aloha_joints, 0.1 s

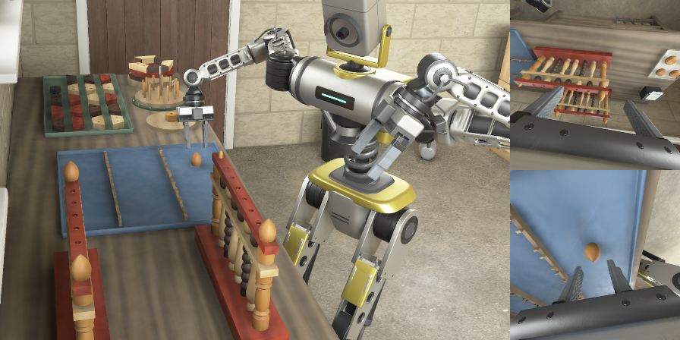R joints 89 140 -113 103 109 -70 -105, 76 -530 74, 19 33 -93, -87 50 0, 44. L joints -16 100 52 122 117 -81 4, 367 274 395, 41 -34 -85, 64 77 0, 110. Torso joints 395. Base. Camera 1392 913 918, -67 -61 -43, -69 72 6
[-0.286, 1.750, 0.901, 2.124, 2.034, -1.414, 0.062, 1.00, 1.551, 2.438, -1.980, 1.800, 1.897, -1.227, -1.827, 0.40, 0.395, 0.000, 0.000, 0.000]

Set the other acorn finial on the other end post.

[-0.286, 1.752, 0.901, 2.124, 2.034, -1.414, 0.062, 1.00, 1.572, 2.422, -2.033, 1.791, 1.874, -1.187, -1.824, 0.40, 0.394, 0.000, 0.000, 0.000]
